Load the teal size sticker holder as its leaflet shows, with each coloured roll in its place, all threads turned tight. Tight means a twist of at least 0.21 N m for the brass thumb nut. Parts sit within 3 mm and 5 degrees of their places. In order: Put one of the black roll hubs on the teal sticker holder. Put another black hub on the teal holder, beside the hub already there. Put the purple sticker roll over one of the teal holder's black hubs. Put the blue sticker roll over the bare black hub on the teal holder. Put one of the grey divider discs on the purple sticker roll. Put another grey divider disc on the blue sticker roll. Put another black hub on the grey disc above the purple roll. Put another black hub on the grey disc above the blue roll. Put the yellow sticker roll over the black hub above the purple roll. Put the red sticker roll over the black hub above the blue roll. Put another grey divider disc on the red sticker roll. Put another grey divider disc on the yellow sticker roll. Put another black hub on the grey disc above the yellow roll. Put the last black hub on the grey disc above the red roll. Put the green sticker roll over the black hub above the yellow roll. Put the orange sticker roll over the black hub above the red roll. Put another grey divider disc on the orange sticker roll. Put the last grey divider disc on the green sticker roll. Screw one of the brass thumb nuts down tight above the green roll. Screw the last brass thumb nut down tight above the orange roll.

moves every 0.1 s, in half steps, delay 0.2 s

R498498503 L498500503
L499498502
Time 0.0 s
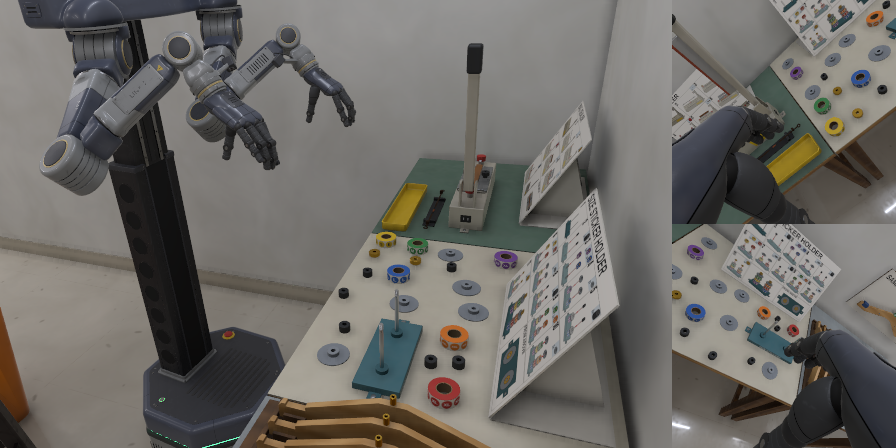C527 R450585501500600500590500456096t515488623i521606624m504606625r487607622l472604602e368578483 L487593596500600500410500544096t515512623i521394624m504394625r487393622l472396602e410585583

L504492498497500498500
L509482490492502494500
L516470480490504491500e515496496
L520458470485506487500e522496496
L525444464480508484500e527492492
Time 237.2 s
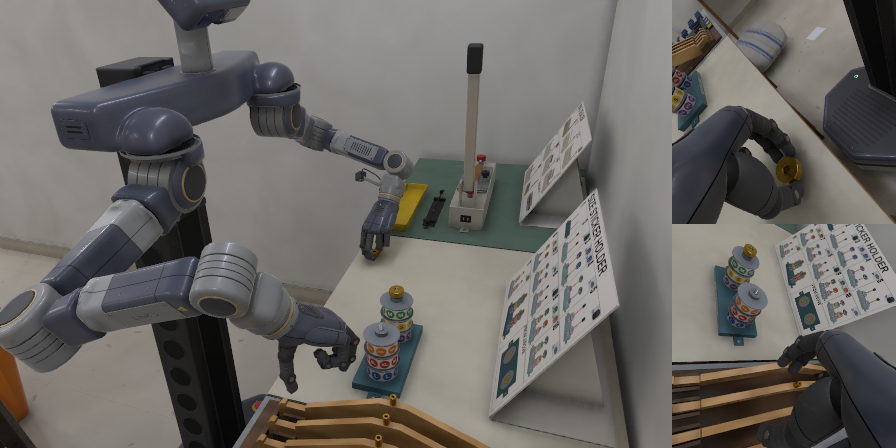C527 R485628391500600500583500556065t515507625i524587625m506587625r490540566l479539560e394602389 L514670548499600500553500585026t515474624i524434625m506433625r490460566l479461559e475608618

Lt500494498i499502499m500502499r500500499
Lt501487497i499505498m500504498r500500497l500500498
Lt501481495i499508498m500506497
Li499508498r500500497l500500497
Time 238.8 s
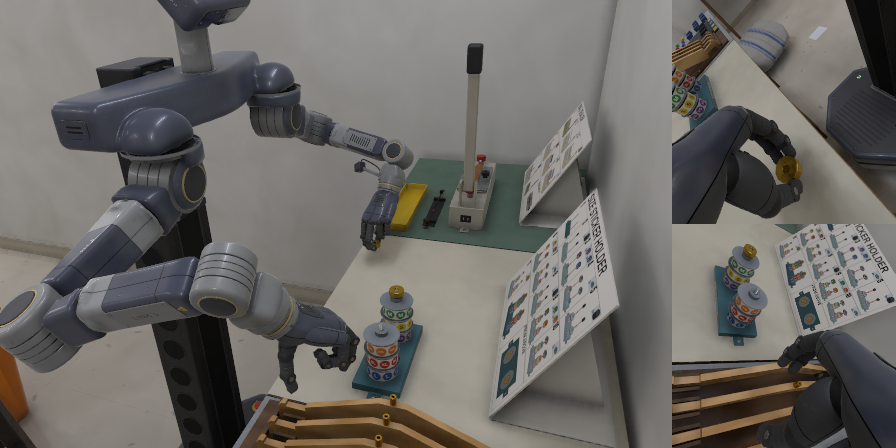C527 R485628391500600500583500556065t515507625i524587625m506587625r490540566l479539560e394602388 L514661546500600500550500587022t516472624i523435625m506434625r490459557l479459552e476605620

L494468412500470500500e537506484
L492462401498472499500e556500478
L493460399498474499500
L495458400498474499500
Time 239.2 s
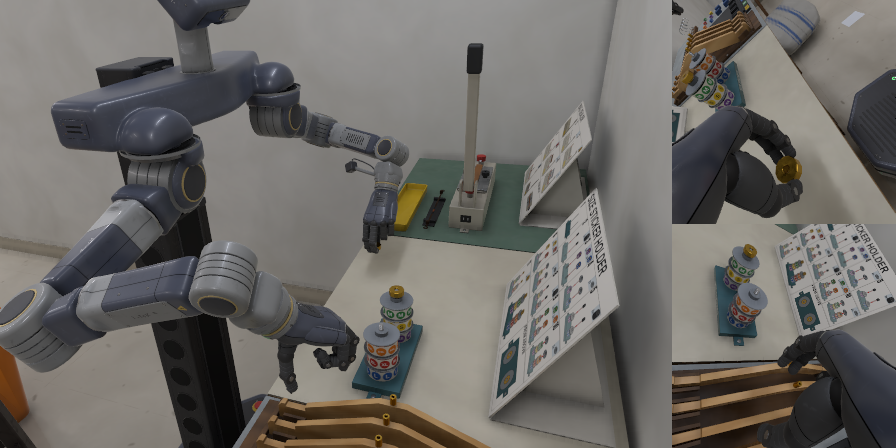C527 R485628391500600499583500556065t515507625i524587625m506587625r490540566l479539560e394602389 L514655529500600501530499595022t515472624i523436625m506434625r490458556l478458551e483606617

L495456400498474499500
L496456403498474499500
L496454406498474499500e587484431
L495450407497472501500e585478424
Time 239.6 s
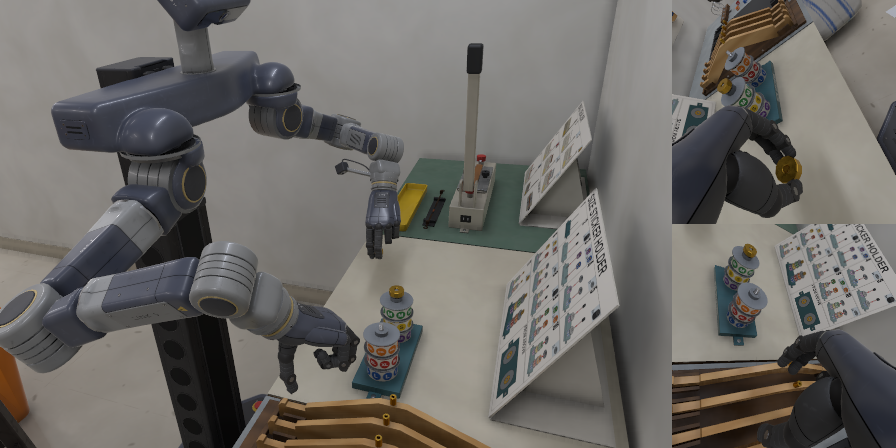C527 R485628391500600500583500556065t515507625i524587625m506587625r490540566l479539560e394602388 L514646507501600501511499599022t515472624i523436625m506434625r490458556l478458551e501606606

L497450408499470502500
L499450408500468500500
L499452405498466499500
L496462403498464499500
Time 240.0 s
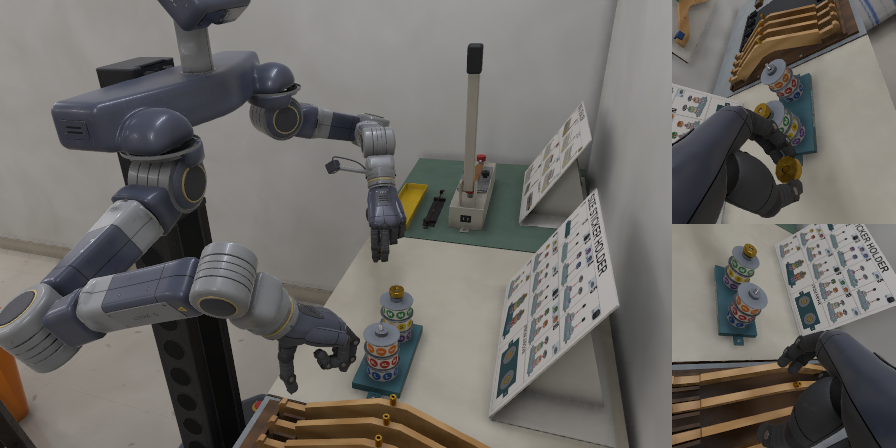C527 R485628391500600500583500556065t515507625i524587625m506587625r490540566l479539560e394602389 L514635486500600501489499599022t515472624i523436625m506434625r490458556l478458551e520600588

L493472399498462499500e546470374
L490486397498464499500e531474371
L488500396498466499500e516484373
L487514397500468500500e500494375
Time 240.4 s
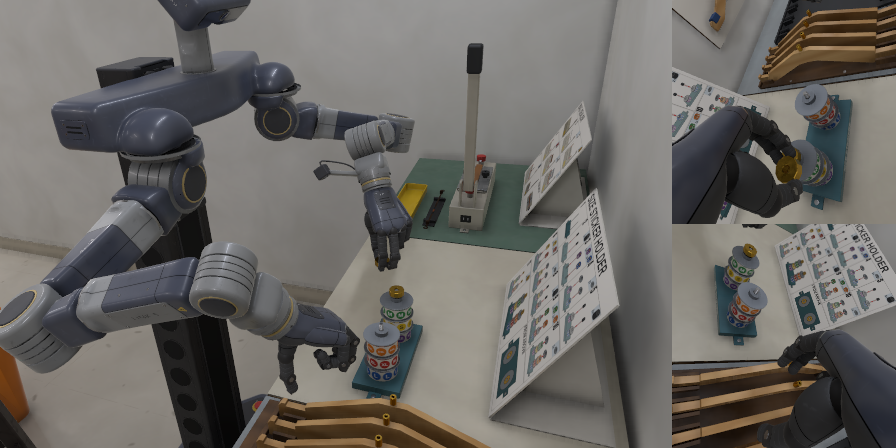C527 R485628391500600500583500556065t515507625i524587625m506587625r490540566l479539560e394602389 L514629464500600500463500593022t515472624i523435625m506434625r490458556l478458551e531594560

L488520400500468500500e488500381
L488524415498468499500e479502394
L490522433498468499500e476502414
L494514459498472499500
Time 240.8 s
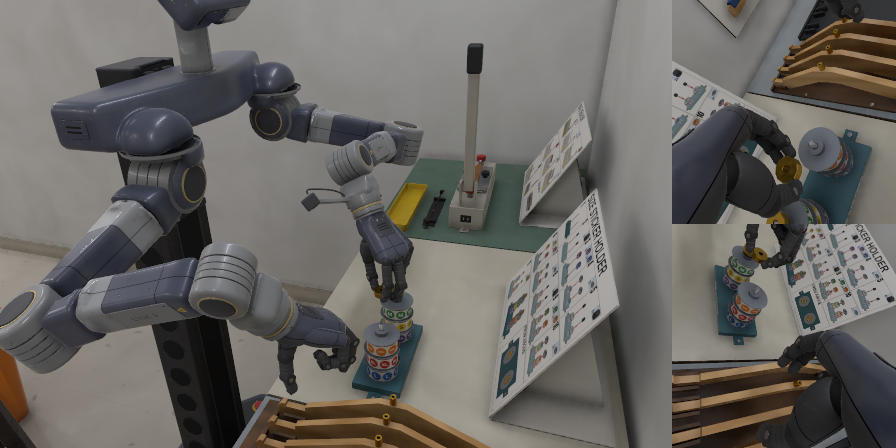C527 R485628390500600500583500556065t515507625i524587625m506587625r490540566l479539560e394602389 L511633441500600501442500581022t515472624i523435625m506434625r490458556l478458551e529593534

L498508482498480499500
L499504497498490499500
hold
hold
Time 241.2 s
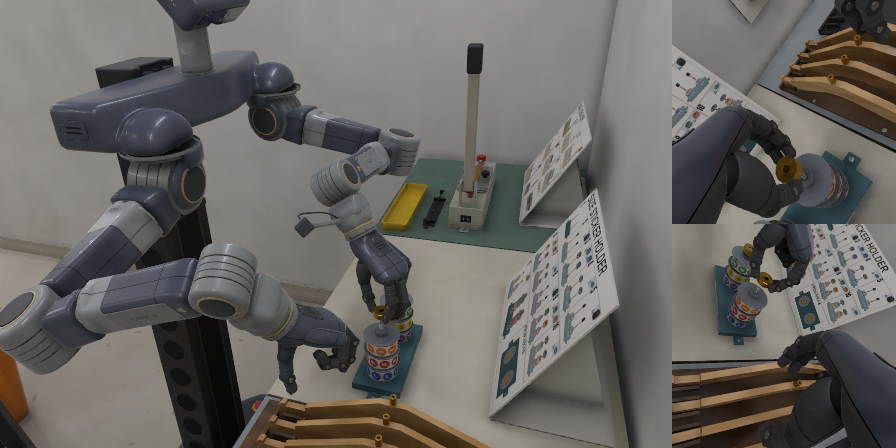C527 R485628391500600500583500556065t515507625i524587625m506587625r490540566l479539560e394602389 L511635435500600500430500571022t515472624i523435625m506434625r490458556l478458551e526594525

hold
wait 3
L499498504
hold
hold
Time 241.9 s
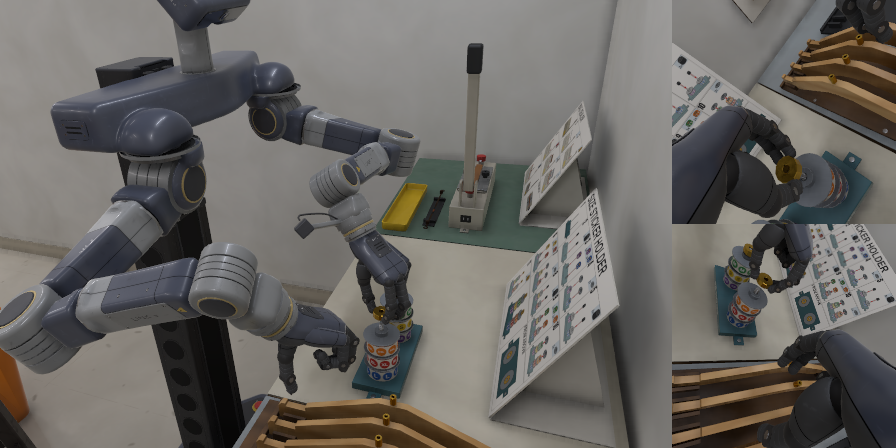C527 R485628391500600500583500556065t515507625i524587625m506587625r490540566l479539560e394602389 L511635435501600500430501571022t515472624i523435625m506434625r490458556l478458551e526594525

hold
L498506503502500501500
L495512504
L495512504
L496510502
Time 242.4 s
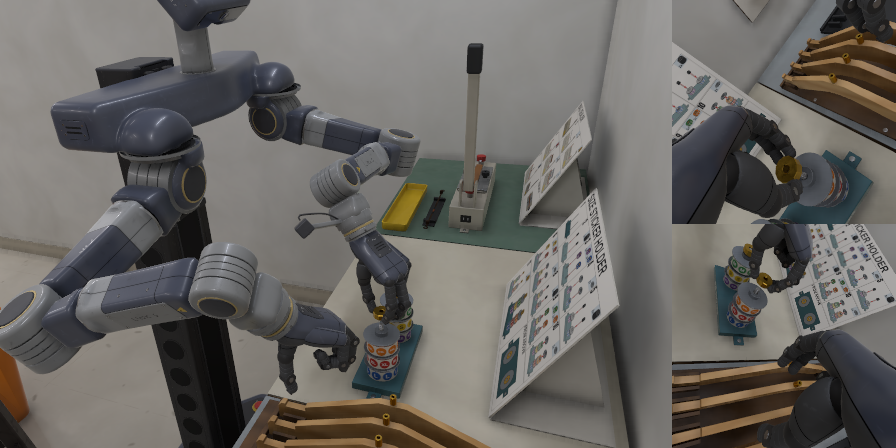C527 R485628391500600500583500556065t515507625i524587625m506587625r490540566l479539560e394602389 L511636435500600501430500571022t515472624i523435625m506434625r490458556l478458551e526594525

L499510502
L499510502
L498508503
L498508503499504502500
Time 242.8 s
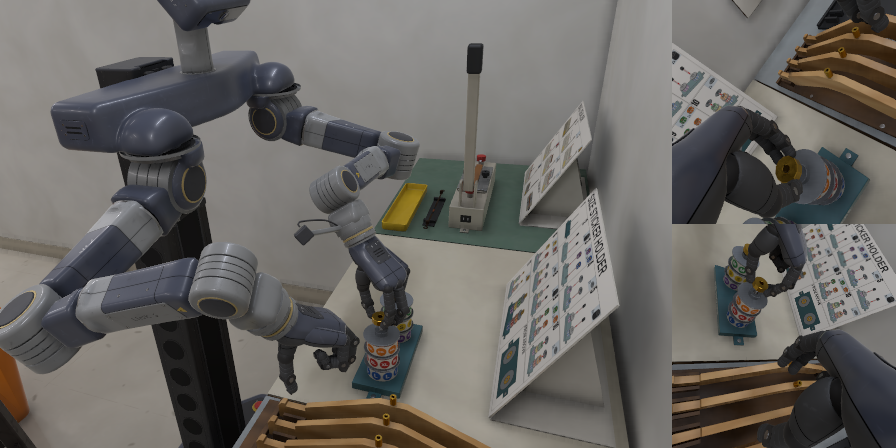C527 R485628391500600500583500556065t515507625i524587625m506587625r490540566l479539560e394602389 L510639435500600501430500571022t515472624i523435625m506434625r490458556l478458551e526596526

L498504503499528502500
L498502503500554500500e516494540
L498498503500572500500
L498498503500584500500
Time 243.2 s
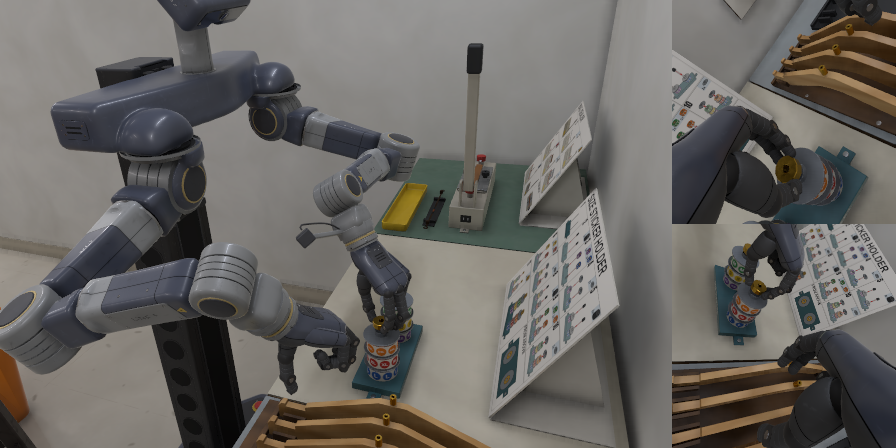C527 R485628390500600500583500556065t515507625i524587625m506587625r490540566l479539560e394602389 L511641435500600501441499581022t515472624i523435625m506434625r490458556l478458551e527596530

L498498503499586502500e512488532
L498498503499582502500
L498498503499582502500
L498498503499584502500
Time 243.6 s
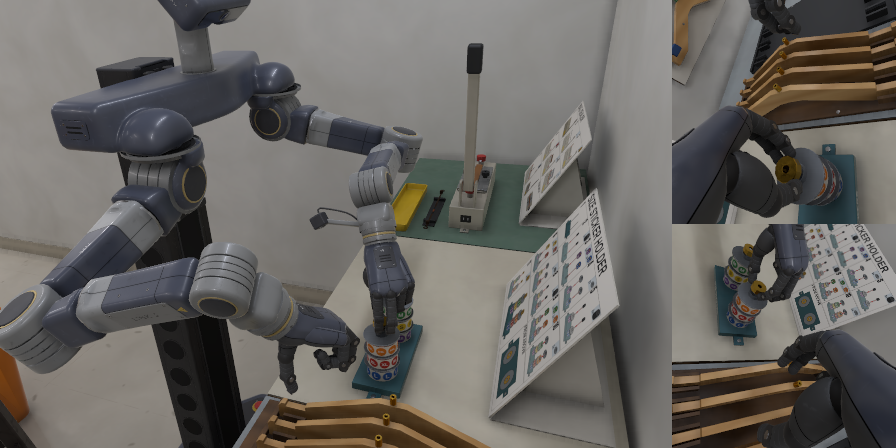C527 R485628391500600500583500556065t515507625i524587625m506587625r490540566l479539560e394602389 L511641435500600501498499600022t515472624i523435625m506434625r490458556l478458551e530594537

L498498503497580501500
L496498502497564501500e489502463
L496498502500546500500
L496498502500524500500
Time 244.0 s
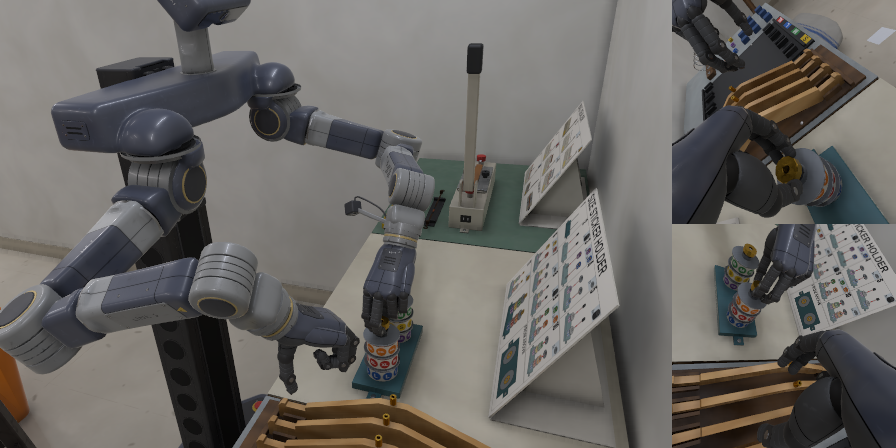C527 R485628391500600500583500556065t515507625i524587625m506587625r490540566l479539560e394602389 L511641435499600500554500584022t515472624i523436625m506435625r490458556l478458551e527597532

hold
hold
L496498502499500497500t500488497i500505499m500505499r500499500
L497500501t500497499i500502499m500502499r500499500
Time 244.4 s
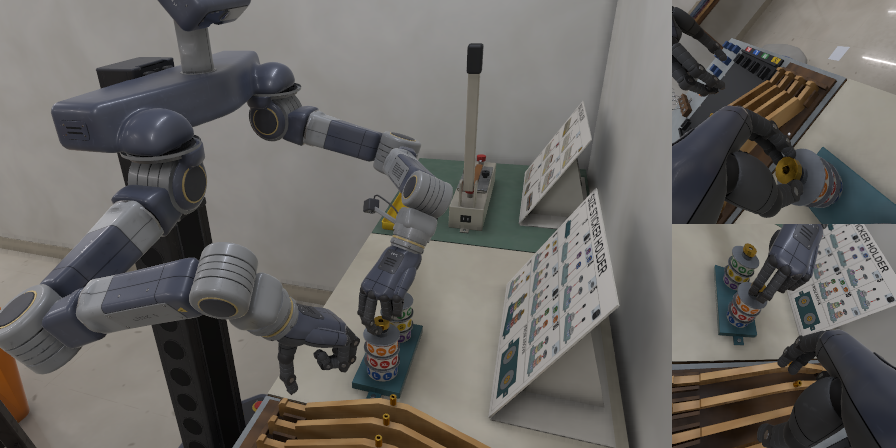C527 R485628391500600500583500556065t515507625i524587625m506587625r490540566l479539560e394602389 L511641435499600500566500575022t515473624i523436625m506435625r490458556l478458551e527597529

Lt500501500i500499500m500499500r500501500
Lt500502500i499497500m500497500r500501500
Lt500502500i500496500m500496500
L500500500t500503500i500494500m500495500
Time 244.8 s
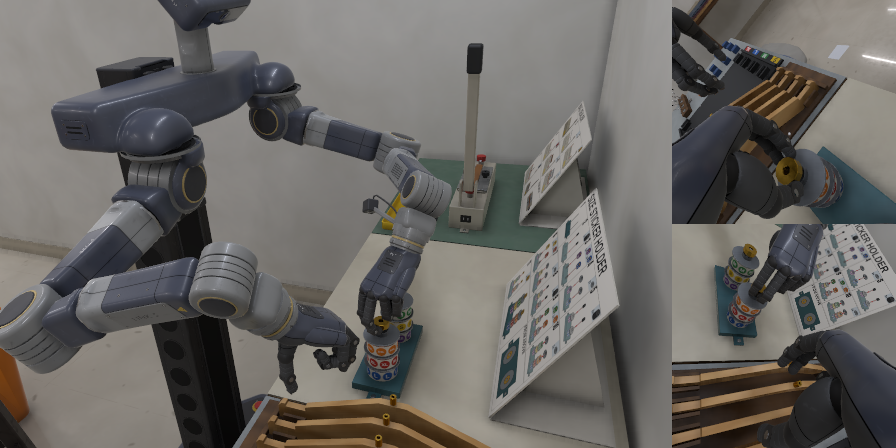C527 R485628391500600500583500556065t515507625i524587625m506587625r490540566l479539560e394602389 L510641435500600500566500575025t515475625i523436625m506434625r490458556l478458551e527597529

L495500489t500507500i500491500m500493500r500501504l500501501
L490500479t500507499i500493500l501502505
L491500474498494499500t499505499m500496500r500501507l500502504
L492500473498490499500l500500504
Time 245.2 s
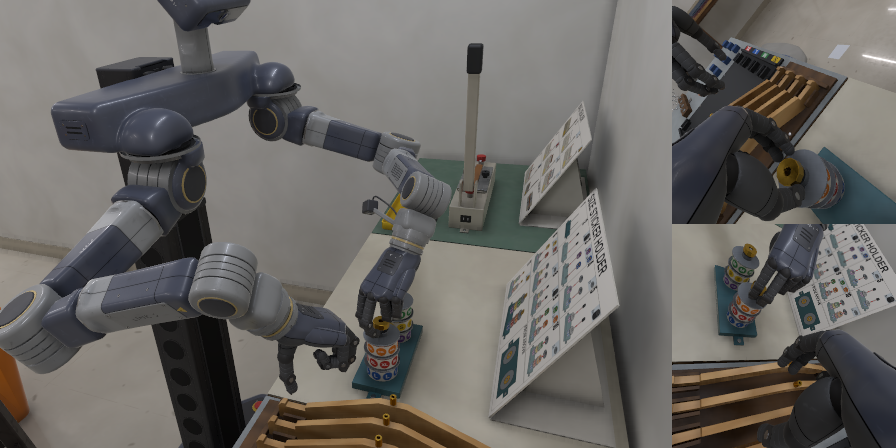C527 R485628391500600500583500556065t515507625i524587625m506587625r490540566l479539560e394602389 L510641433500600500566500575040t516482625i523428625m506428625r490459558l478459552e526596526

L491498474498490499500t498495499r500500504l500501504
L486498478500490500500t499490500l501501504
L480498487499488502500t501487500r500500502
L475498495499488502500t504485500r500500502
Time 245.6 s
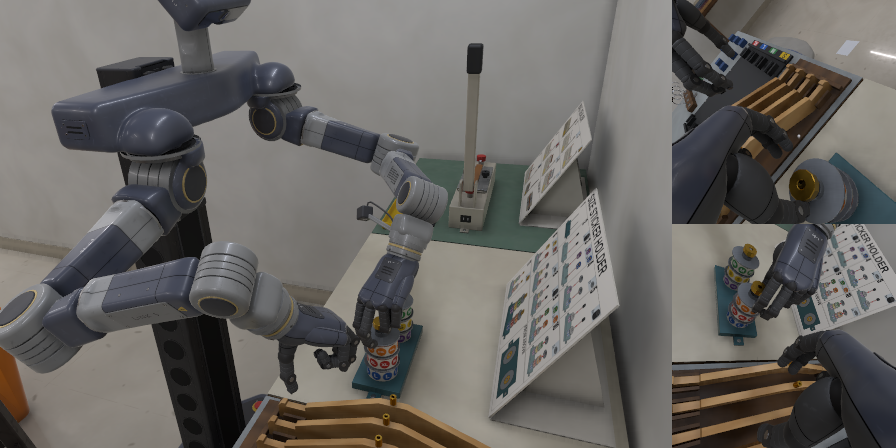C527 R485628391500600500583500556065t515507625i524587625m506587625r490540566l479539560e394602389 L509641428501600500561499579053t512493624i523425625m506425625r490460564l478460557e524596523

L471498504500488500500t508484500e504494508
L472500513500488500500t512485500
L483500522500488500500t514492500
L494500527500488500500t512500501
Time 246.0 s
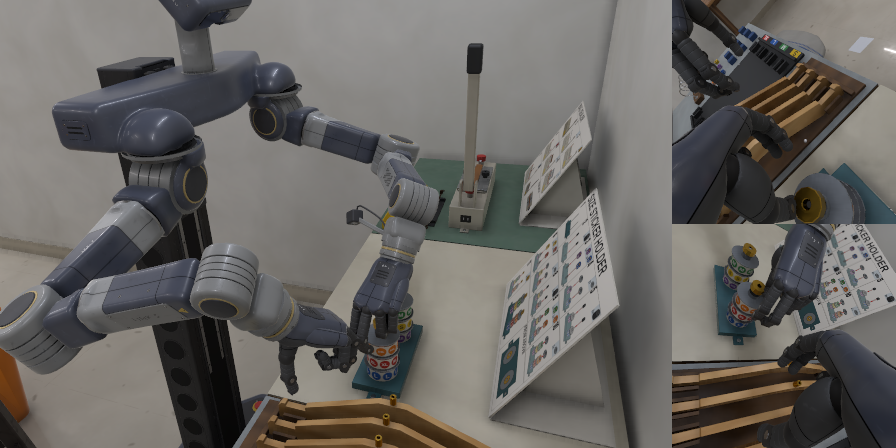C527 R485628390500600500583500556065t515507625i524587625m506587625r490540566l479539560e394602389 L506641426501600500555500584037t506477623i523425625m506425625r490460566l479461559e525595524

L507502526500486500500t506504501
L515502520500488500500t502507502
L520500513500488500500t499508501
L524500507500488500500t495510502
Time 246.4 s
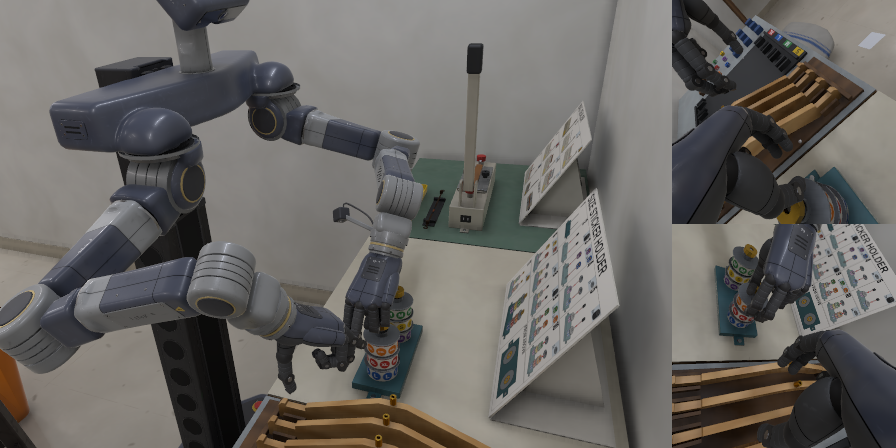C527 R484628391500600500583500556065t515507625i524587625m506587625r490540566l479539560e394602389 L504641430500600500547500588032t522472623i523425625m506425625r490460566l479461559e527596529

L527500499500488500500t494510501
L529500493498490499500t492510501
L527500485499490497500t487508500
L520500477499488497500t484504500
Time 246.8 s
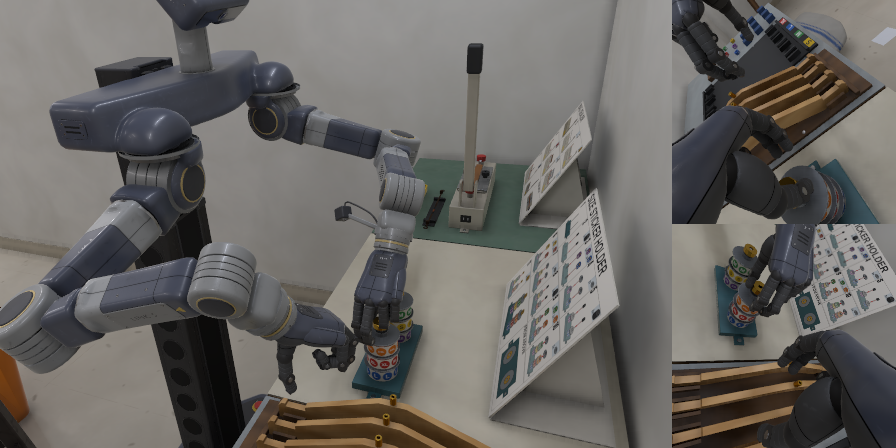C527 R484628391500600500583500556065t515507625i524587625m506587625r490540566l479539560e394602389 L508641431499600500539500592040t529480624i523425625m506425625r490460566l479461559e527596531

L505500475498490499500t484495500
L492498476497490501500t487488499e497490483
L481496482497490501500t494485499
L477496492498490499500t500484499
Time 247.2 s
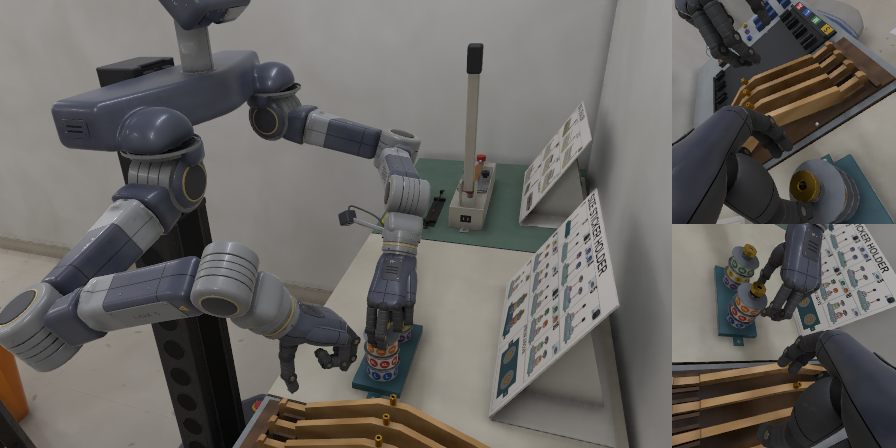C527 R485628391500600500583500556065t515507625i524587625m506587625r490540566l479539560e394602389 L512642427500600501531499595054t511495624i523425625m506425625r490460566l479461559e527594528

L474496502498490499500t506486500
L473498511499488502500t509490501
L479500520500488500500t510495501
L489502524500488500500t510502502
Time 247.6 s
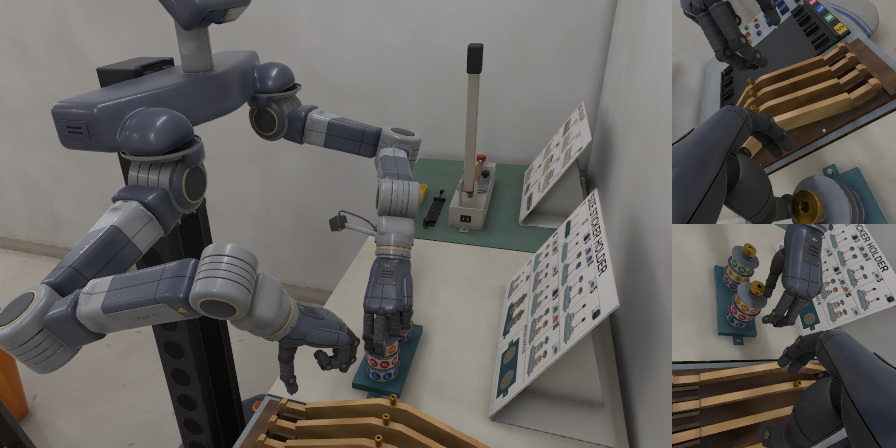C527 R485628390500600500583500556065t515507625i524587625m506587625r490540566l479539560e394602389 L508641425501600499523500597036t503476622i523425625m506425625r490460566l479461559e527593528

L499502526502488501500t510509503
L511504527502488501500t510514503
L520504523501488498500t507518503
L527506518501488498500t502521503
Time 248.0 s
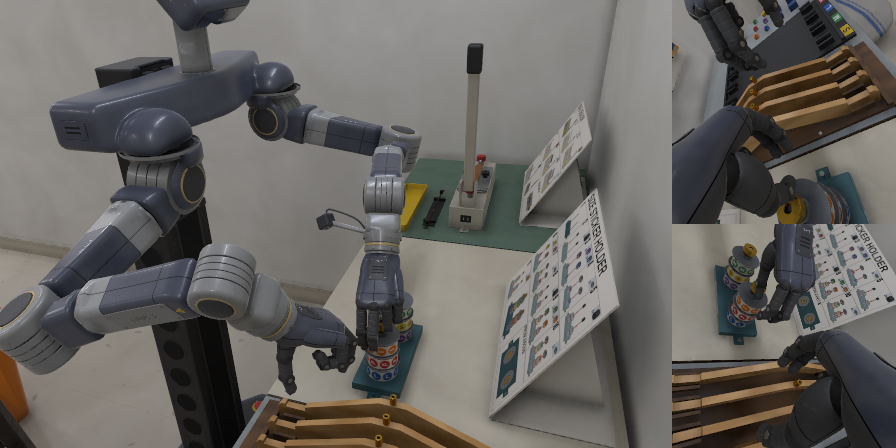C527 R484628390500600500583500556065t515507625i524587625m506587625r490540566l479539560e394602389 L506641428500600499515500599025t516466622i523425625m506425625r490460566l479461559e528593531

L532506507501488498500t496522502e502496504
L533506498500488500500t492518501e501494498
L528502487498488499500t489510500
L518500481498490499500t488501500
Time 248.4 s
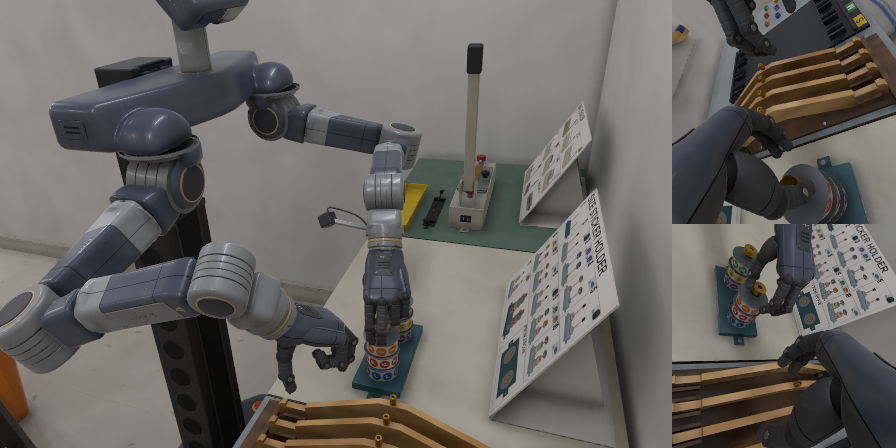C527 R484628391500600500583500556065t515507625i524587625m506587625r490540566l479539560e394602389 L510641431500600500506500600047t528487624i523425625m506425625r490460566l479461559e529592533

L503498478498490499500t491494500
L493496478498490499500t492488500
L485496483498490499500t496484500
L479496488500490500500t502481500
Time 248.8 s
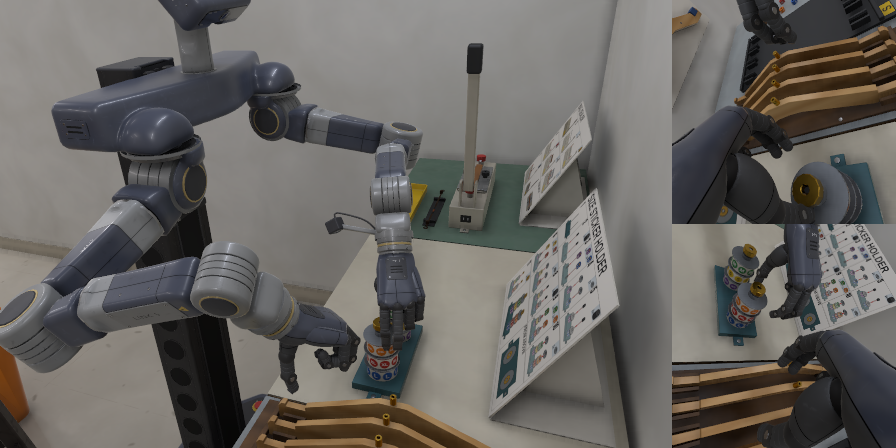C527 R485628391500600500583500556065t515507625i524587625m506587625r490540566l479539560e394602389 L514642427500600500497500600059t512499624i523425625m506425625r490460566l479461559e528591530

L473496497500488500500t508479501
L469496503497488501500t513480501
L469498513499488502500t516484501
L474500521501488503500t518495501
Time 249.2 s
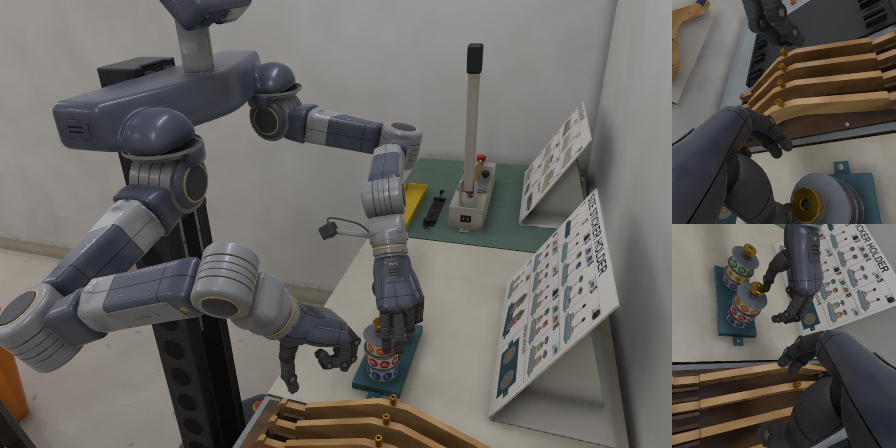C527 R485628391500600500583500556065t515507625i524587625m506587625r490540566l479539560e394602389 L513642426501600500489500599042t500482623i523425625m506425625r490460566l479461559e528591528

L491502528500488500500t514505502e505496513
L505502528500488500500t510511502
R502498504500498500500 L508502520t505514502
Lt499517502
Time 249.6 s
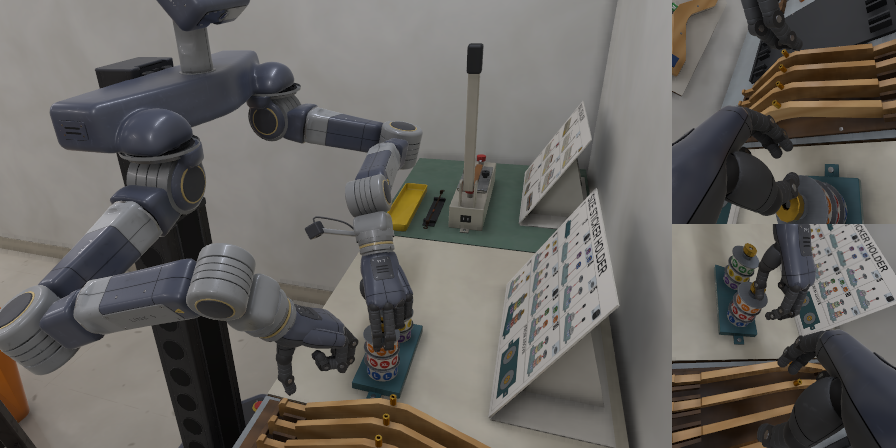C527 R484628390500600500583500556065t515507625i524587625m506587625r490540566l479539560e394602389 L509641428501600499481501598025t521466622i523425625m506425625r490460566l479461559e529590531

L504504505t497517502
Lt495515502
L504500505t494511501
L512500508501496498500t493507501
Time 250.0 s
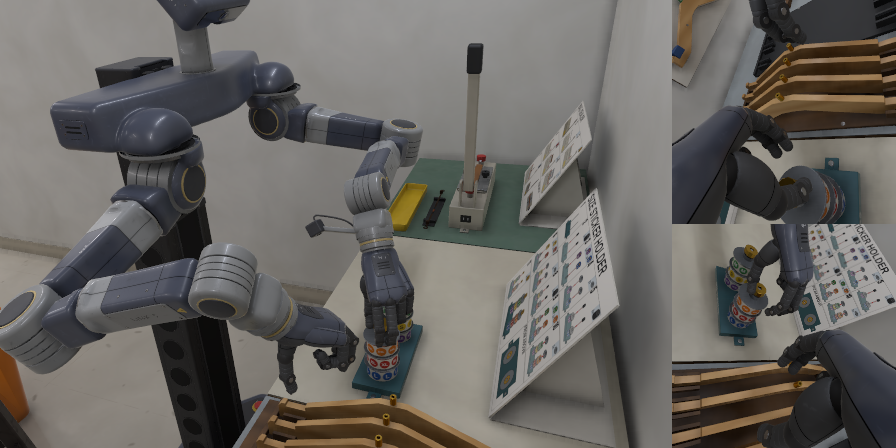C527 R485628391500600500582500557065t515507625i524587625m506587625r490540566l479539560e394602389 L510641430500600500479500598041t525481624i523425625m506425625r490460566l479461559e529590531

L518498510500490500500t492502500
L523498506500488500500t491498500
L521498497498490499500t491494499
L518498488498490499500t493491499
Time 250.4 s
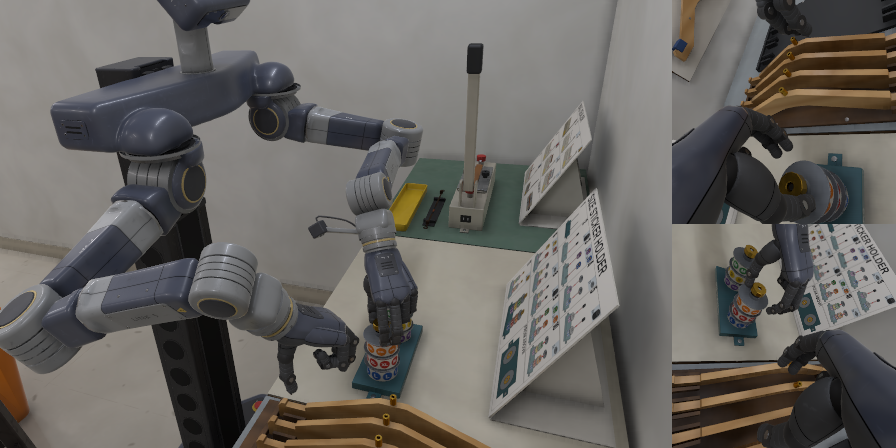C527 R485628391500600500582500557065t515507625i524587625m506587625r490540566l479539560e394602389 L513642431500600500474500597051t519492625i523425625m506425625r490460566l479461559e529590532

L511498481500488500500t496490499
L502498479500488500500t500488499
L492498480498490499500t503488500
L484498484498490499500t507488500
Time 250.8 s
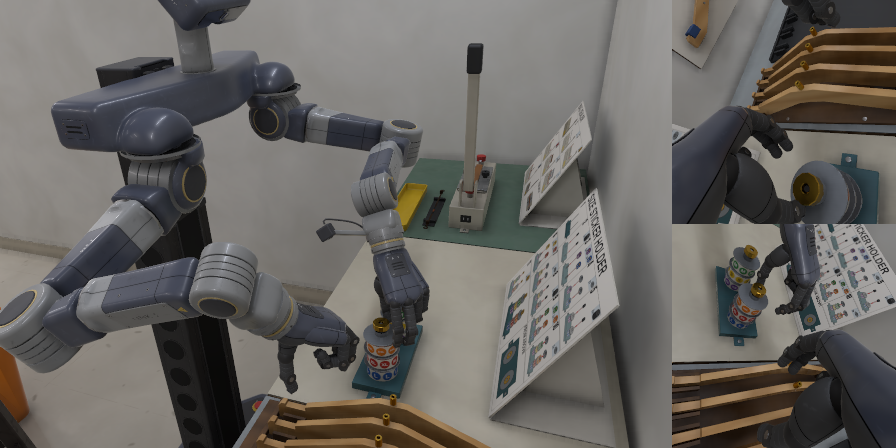C527 R485628391500600500582500557065t515507625i524587625m506587625r490540566l479539560e394602389 L517642429501600500466500594049t508489624i523425625m506425625r490460566l479461559e528590529

R498498503 L476498489499490502500t510491500
L472500498499488502500t512495501e496492485
L473500508500488500500t511501501e496494488
L476502518500490500500t509506502e500500500
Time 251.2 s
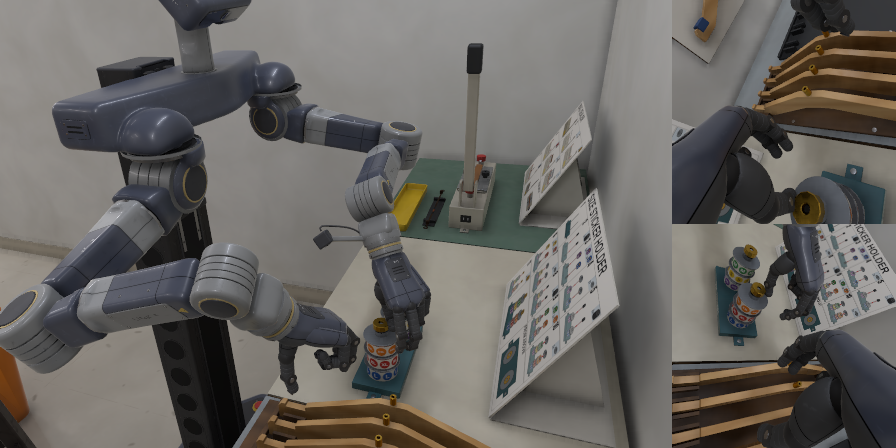C527 R485628391500600500582500557065t515507625i524587625m506587625r490540566l479539560e394602389 L515641425500600500459500591033t509473622i523425625m506425625r490460566l479461559e527589525

L483502525500490500500t506511502
L495504528500488500500t503513502
L505504528500488500500t498515502
L515504524502488501500t495515502
